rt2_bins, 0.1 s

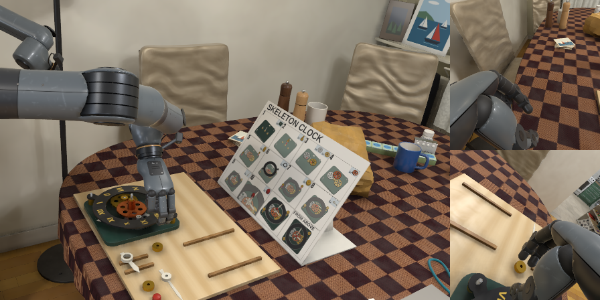R 494 -296 84, -2 -2 -100, -23 -97 3, 35, tips 16 21 123, 26 73 124, 6 73 125, -13 40 67. L 496 167 175, 18 -51 -84, -87 -48 11, 13, tips 16 -26 123, 25 -67 125, 6 -43 74, -13 -40 67. Base. Camera -12 -1092 736, 59 68 -44, 79 -61 11

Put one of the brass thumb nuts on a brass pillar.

0 127 126 128 127 128 142 161 128 128 128 128 128 128 128 128 128 128 128 128 128 128 128 128 128 128 219 128 128 128 128 128 128 128 128 128 128 128 128 128 128 128
